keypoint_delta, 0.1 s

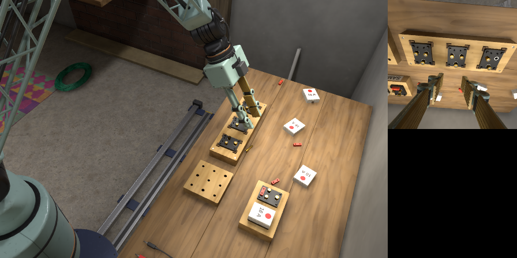R 195 779 738, 46 85 -25, 52 -3 86, 50. Base. Camera 886, 0 75 66, 100 0 0

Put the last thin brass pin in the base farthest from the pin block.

R518496473469518516471518516 B500500500
